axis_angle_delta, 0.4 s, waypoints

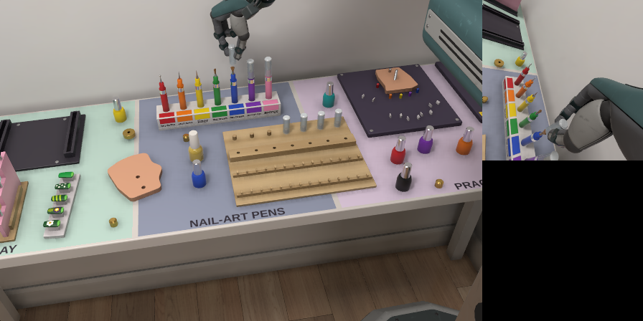R 479 394 154, 0 0 -100, 75 67 0, 2, tips 15 34 124, 16 58 125, 7 44 63. Base. Camera -391 500 674, 72 -9 -68, -17 -98 -5

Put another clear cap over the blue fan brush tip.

position: -0.1 0.3 -2.0; rotation: 0.79 0.11 0.60 0.1; gripper: 0.0; thumb: 0.1 1.0 -0.3; index: 0.1 -1.0 -0.3; middle: 0.0 0.0 0.0
